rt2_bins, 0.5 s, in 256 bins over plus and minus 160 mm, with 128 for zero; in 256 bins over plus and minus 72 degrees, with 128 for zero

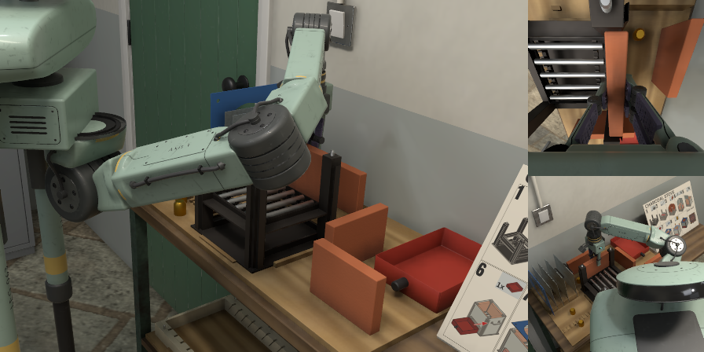R 610 183 165, 1 1 -100, 81 58 1, 22. Base. Camera 491 -961 600, 3 92 -39, 100 -2 4

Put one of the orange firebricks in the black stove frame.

0 125 126 125 128 128 128 253 128 128 128
